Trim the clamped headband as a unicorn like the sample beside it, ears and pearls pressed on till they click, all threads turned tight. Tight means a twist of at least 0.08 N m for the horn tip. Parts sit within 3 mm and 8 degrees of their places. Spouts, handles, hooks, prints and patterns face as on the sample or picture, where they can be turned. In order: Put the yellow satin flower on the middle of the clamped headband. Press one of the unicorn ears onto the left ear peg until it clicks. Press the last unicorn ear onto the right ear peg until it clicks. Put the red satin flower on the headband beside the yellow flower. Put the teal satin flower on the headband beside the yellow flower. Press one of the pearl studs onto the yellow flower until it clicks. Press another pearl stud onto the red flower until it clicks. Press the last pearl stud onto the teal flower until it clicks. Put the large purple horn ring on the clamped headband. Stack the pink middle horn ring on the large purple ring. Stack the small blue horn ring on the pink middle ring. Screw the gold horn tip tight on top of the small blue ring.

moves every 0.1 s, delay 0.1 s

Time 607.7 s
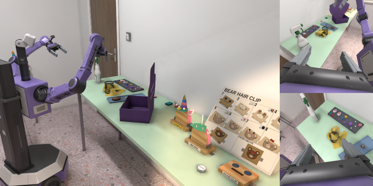C519 R425582673499576565600506495094e400607593 L327584746579547460449515415094e215605756

hold
R500499500 L500499500
R500496500e500496500 L500496500e500496500
R500492500e500492500 L500492500e500492500
R499487500e500487500 L500487500e500487500
R499482500e500483500 L500483500e500482500
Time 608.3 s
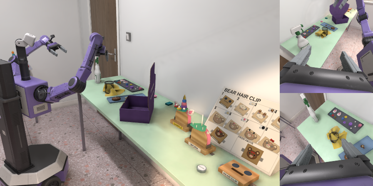C519 R425581673499576565600506495094e400606593 L327583746579547460449515415094e215604756

R500478500e500478500 L500478500e500478500
R500473500e500474500 L500473500e500474500
R500470500e499470501 L499469500e501471500
R500467500e499468502 L500467500e502470500
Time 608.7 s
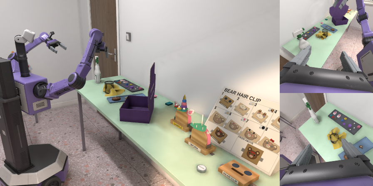C519 R425574673499576565600506495094e400599593 L327577746579547460449515415094e215598756

R500467500e499468502 L500468500e501470500
R500468500e500469501 L500469500e501470500
R500470500e500471500 L500471500e500471500
R500472500e500472500 L500471500e500471500
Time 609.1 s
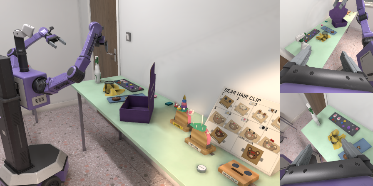C519 R425562673499576565600506495094e399589594 L327565747579547461449515415094e216588756

R500472500e500472500 L500472500e500472500
R500472500e500472500 L500471500e500472500
R500472500e500473499 L500473500e499472500
R500472500e500472499 L500472500e499472500
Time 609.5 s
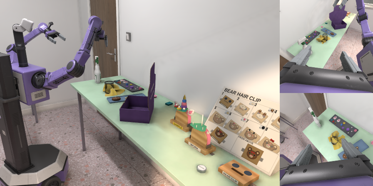C519 R425554673499576565600506495094e399580594 L327557747579547461449515415094e216579756

R500471500e500471500 L500471500e500471500
R500472499e500472500 L500471500e500472500
R500472499e500473500 L500472500e500473500
R500473500e500474500 L499474500e499473500
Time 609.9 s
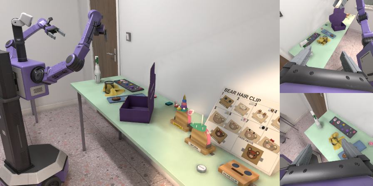C519 R425544673499576565600506495094e399570594 L327546747579547461449515415094e216569756

R500472500e500472500 L500472500e500473500
R500472500e500472500 L500473500e499472500
R500471500e500471500 L500471500e500471500
R500471500e500471500 L500471500e500471500
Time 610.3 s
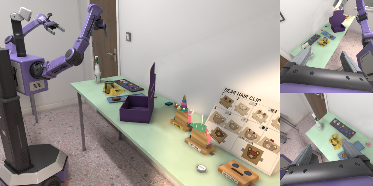C519 R425535673499576565600506495094e399561594 L327537747579547460449515415094e216560756

R500472500e500472500 L500471500e500472500
R500473500e500473499 L500473500e500473500
R500473500e500473500 L500473500e499473500
R500472500e500473500 L500473500e499473500
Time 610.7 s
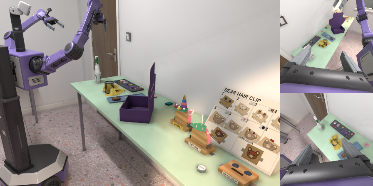C519 R425525673499576565600506495094e399552594 L327528747579547461449515415094e216551756

R499472500e500472500 L499472500e500472500
R499472500e500473500 L499472500e500473500
R500473500e500473499 L500473500e500473500
R500472500e500472500 L500472500e500472500
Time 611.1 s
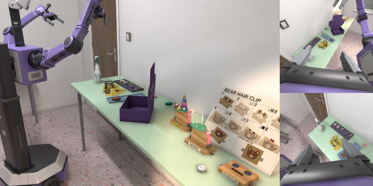C519 R425516673499576565600506495094e399543594 L327519747579547460449515415094e216542756

R500472500e500472500 L500472500e500472500
R500473500e500473500 L500473499e500472500
R500473500e500473500 L500473500e500473500
R500473500e500473500 L500473500e500473500
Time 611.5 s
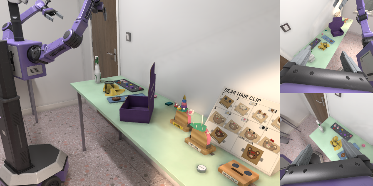C519 R425508673499576565600506495094e399534594 L327511747579547460449515415094e216533756

R500474500e500474499 L500474500e500473500
R500476500e501476498 L500476500e499475500
R500480500e501479497 L500480500e497477501
R500484500e501484498 L500485500e498482500
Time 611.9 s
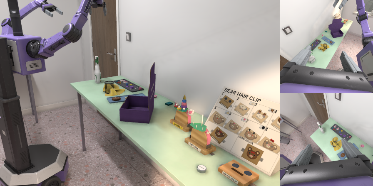C519 R425499673499576565600506495094e399525594 L327502746579547460449515415094e215524756

R499490500e501489499 L500490500e498488500
hold
hold
R500499500
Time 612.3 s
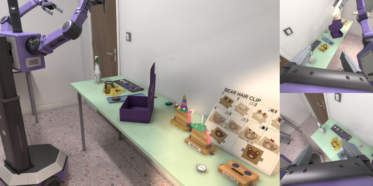C519 R425496673499576565600506495094e400521593 L327499746579547460449515415094e215519756

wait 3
R502503498499502501500
R508512495498505503500
R516526489497511505500
R525541481495518507500e506531487
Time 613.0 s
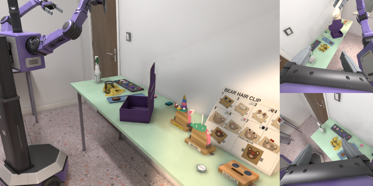C519 R425497672499576565600507493094e400522593 L327498747579547460449515415094e215519756

R531555471494525509500e506542482
R535566460493532511500e501550474
R537574448492540512500e494553467
R534577435491547511500e484556462
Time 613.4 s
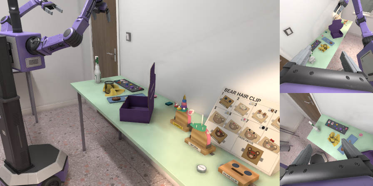C519 R435513665507580559594515469094e401534587 L327498747579547460449515415094e215519756

R529577422490553509500e475554457 Le500500500
R521571411490557505500e465549455
R512562402490560502500e454540452
R502549398489561497500e447530453
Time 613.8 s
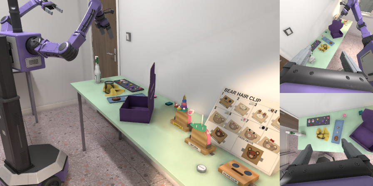C519 R445538642527587542560519422094e395552574 L327498746579547460449515415094e215519756

R492536400489559493500e444519458
R484522407488555490500e442508462
R479510418489548489500
R478501432490540488500
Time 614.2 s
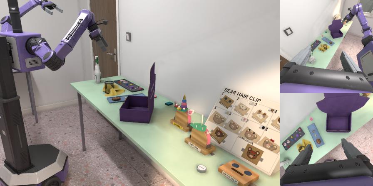C519 R445552609548587506499508400094e377561559 L327498746579547460449515415094e215519756

R480496448492530490500
R486495466494520492500
R492497482496511496500
hold
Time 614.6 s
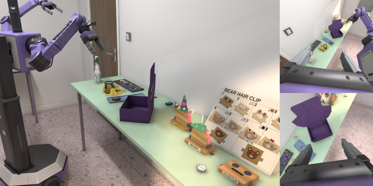C519 R438552589555580478461501408094e363560553 L327498746579547460449515415094e215519756

hold
hold
hold
hold
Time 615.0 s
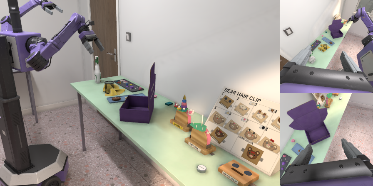C519 R437552588556579474457500410094e362559552 L327498747579547460449515415094e215519756

B502500504
B506500512
B511500524
L500500503 B516501536
R501500504 B521501548
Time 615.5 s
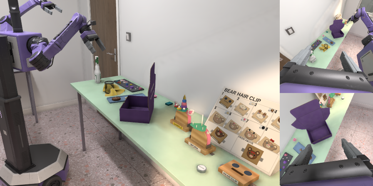C519 R439552591556579475459500409094e366559556 L326498748580547462451515414094e213519756

B526501557
R500499503 B531502565
L499501501 B534502573
B536503579
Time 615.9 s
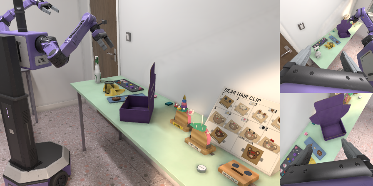C519 R450552622559579483472500404094e384559579 L316498761584547473463515408094e202519753

B537503581
R499499501 B539503584
B539503583
B539503583
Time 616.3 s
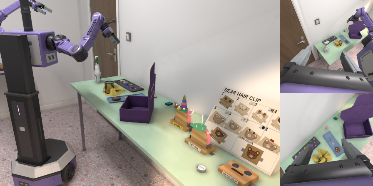C519 R458552674561579497494500400094e404559617 L297498779588547493484515402094e187519745

B537503581
B535503575
B532502569
R499499498 L499499498 B528502560
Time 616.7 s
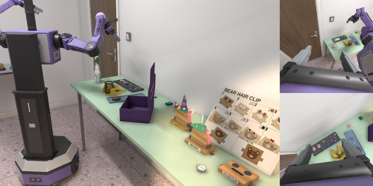C519 R454552734560579512520500402094e415559660 L270498794587547516510515402094e174519734

B524502552
R501500497 B520501542
B515501530
L501499499 B509501519
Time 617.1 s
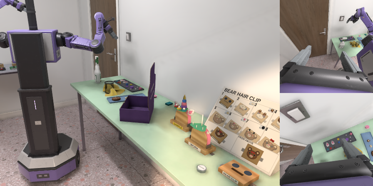C519 R443552768557579521535500406094e417559689 L253498800584547529525515404094e167519726

L502499499 B502501510
R501500496 B494501510
B483500521
R500499497 B471500538
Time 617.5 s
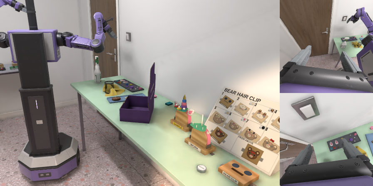C519 R441552775557579523538500407094e417559694 L249498801583547531528515405094e166519723

R499498498 B459499553
L498498494 B450497564
R499499498 B443496575
R500500499 L500499496 B437495579
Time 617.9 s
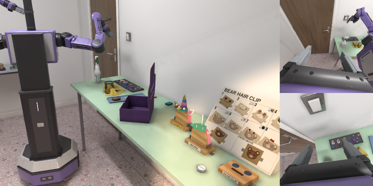C519 R435552777554579529547500412094e419559695 L242498784579547539537514408094e167519693

B433495581
B432495583
B434494582
B437495578
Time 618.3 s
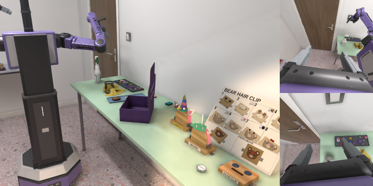C519 R419552781546579541567500426094e423559698 L230498740567547558558515420094e178519640

B443495570
B451496558
B460497548
R500501502 L499501504 B471498532
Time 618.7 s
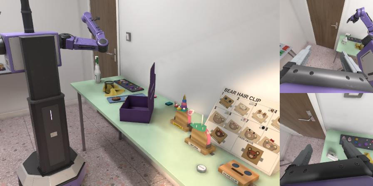C519 R405552782536579550581500441094e426559702 L228498702554547570574515434094e198519595

R500501502 L499501504 B482498518
R500501502 L499501505 B491499503
B487499487
B474499471
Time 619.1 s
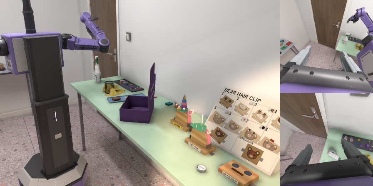C519 R401552780533579552584500446094e428559702 L231498690549547574578515439094e207519581

R504500498 L503499499 B457501455
B445502441
R509498492 L509496493 B440503436
R503499496501500500500 B442502439
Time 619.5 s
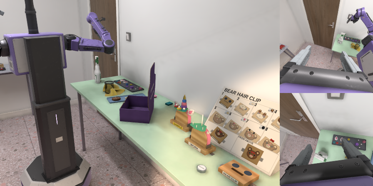C519 R426552762538579548578499438094e444559680 L246499691557547568571514431094e212519583

B450502445
B463501458
B480501474
R497500504 L497501503
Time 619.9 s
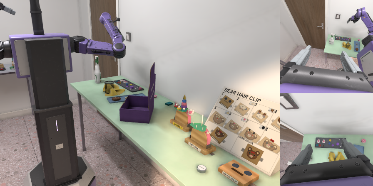C519 R458552729545579543569501427094e463559647 L271498684565547560560515422094e220519584

R497501506 L497502504
L496502504
hold
hold
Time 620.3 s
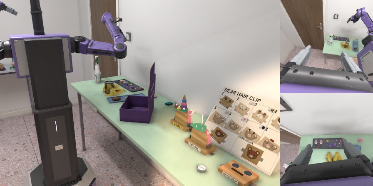C519 R461552727546579541567500426094e465559643 L272499686567547558559515420094e220519585

hold
hold
hold
hold
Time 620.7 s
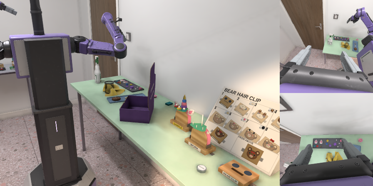C519 R461552727546579542567500426094e465559644 L272498685566547558559515421094e220519585

hold
hold
hold
R500501501500500500497
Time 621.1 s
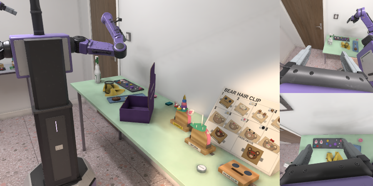C519 R460552727546579542567500426094e465559644 L272498685566547558559515421094e220519585

R501508502
R502518504500500500493
R505534506
R507547509500500500492
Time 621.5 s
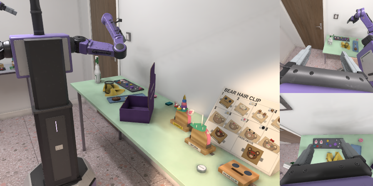C519 R461554727546579542567500426084e465561643 L272498685566547558559515421094e220519585

R508557511
R508562512500500500492
R507565512
R508565512500499500493
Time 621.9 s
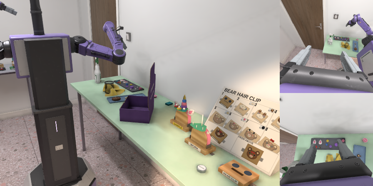C519 R463568730546579541567500426068e462571640 L272498685566547558559515421094e220519585

R508566512
R508566512500499500492
R508566513e487523489
R508566513500500500492e493510491
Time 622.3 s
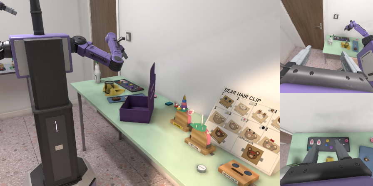C519 R466592735546579541568500426053e457582636 L272498685566547558559515421094e220519585

R509566513e500497493
R509566512500500500492e506488496
R510566512e509483502
R510565512500499500496e511481508
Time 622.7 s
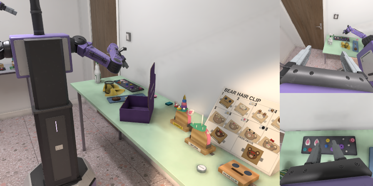C519 R469614739546579541568499426037e456583635 L272498685566547558559515421094e220519585

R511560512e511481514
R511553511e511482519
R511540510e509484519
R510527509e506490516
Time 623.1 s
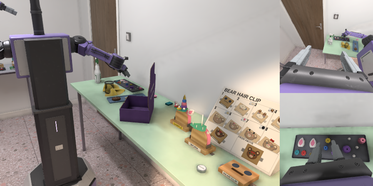C519 R472634743545579541568499427033e460578639 L272498685566547558559515421094e220519585

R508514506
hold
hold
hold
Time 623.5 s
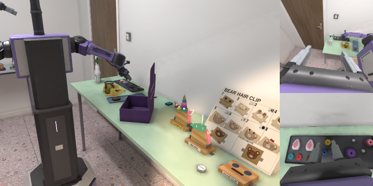C519 R474641746545579542568499427033e461575643 L272498685566547558559515421094e220519585

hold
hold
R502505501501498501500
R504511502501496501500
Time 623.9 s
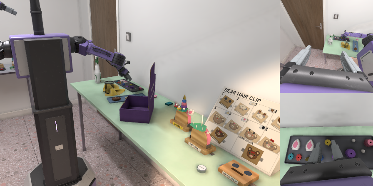C519 R475641746545579542568499427033e461575643 L272498685566547558559515421094e220519585

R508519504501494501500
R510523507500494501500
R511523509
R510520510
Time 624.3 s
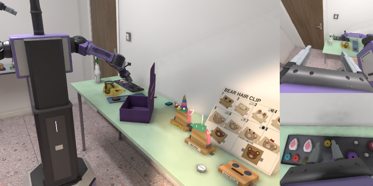C519 R477646747542579545572501430033e460577643 L272498685566547558559515421094e220519585

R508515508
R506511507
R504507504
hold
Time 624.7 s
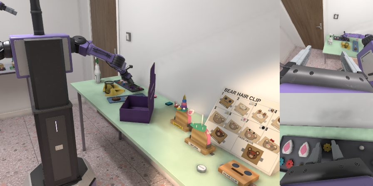C519 R480652750541579545573501432033e460579646 L272498685566547558559515421094e220519585

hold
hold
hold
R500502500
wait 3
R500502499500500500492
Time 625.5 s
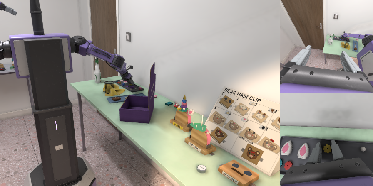C519 R480653750541579545573501432033e459580647 L272498685567547558559515421094e220519585

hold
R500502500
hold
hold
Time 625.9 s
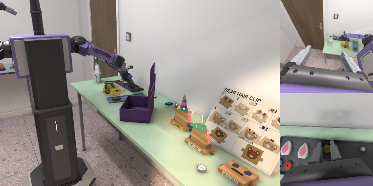C519 R480653750542579545573501432026e459580647 L272498685567547558559515421094e220519585

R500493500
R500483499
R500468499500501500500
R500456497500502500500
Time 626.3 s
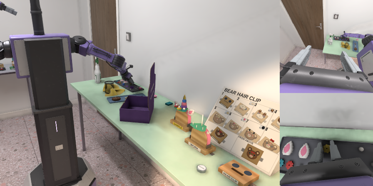C519 R480651750542579545573501432025e460579647 L272498685566547558559515421094e220519585

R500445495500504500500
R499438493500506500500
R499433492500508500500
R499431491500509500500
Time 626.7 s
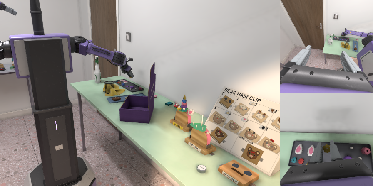C519 R480633748543579543570501429025e462573643 L272498685567547558559515421094e220519585

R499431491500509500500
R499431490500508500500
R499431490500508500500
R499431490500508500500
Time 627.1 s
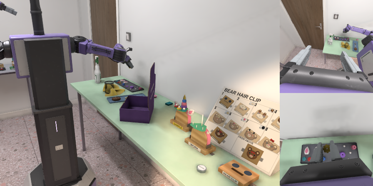C519 R480610745547579539563501422025e463566641 L272498685567547558559515421094e220519585

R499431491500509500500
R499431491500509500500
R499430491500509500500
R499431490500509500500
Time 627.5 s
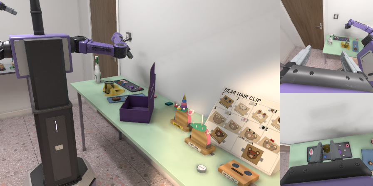C519 R479588742551579535555501417025e465559641 L272498685566547558559515421094e220519585

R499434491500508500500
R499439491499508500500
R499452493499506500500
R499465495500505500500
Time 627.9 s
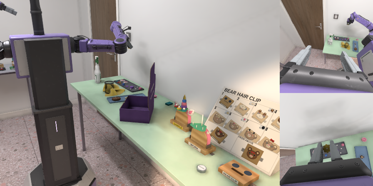C519 R479569739553579531548501413025e466552644 L272498685566547558559515421094e220519585

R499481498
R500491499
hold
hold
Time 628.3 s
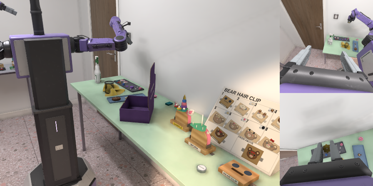C519 R479560738554579528545502411025e466547646 L272498685566547558559515421094e220519585

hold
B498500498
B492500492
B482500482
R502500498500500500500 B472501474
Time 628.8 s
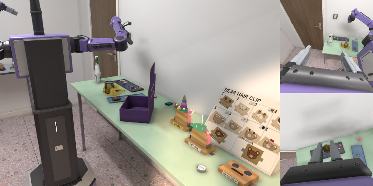C519 R481560736555579528544501410025e467547644 L273498686567547557558514420094e221519585

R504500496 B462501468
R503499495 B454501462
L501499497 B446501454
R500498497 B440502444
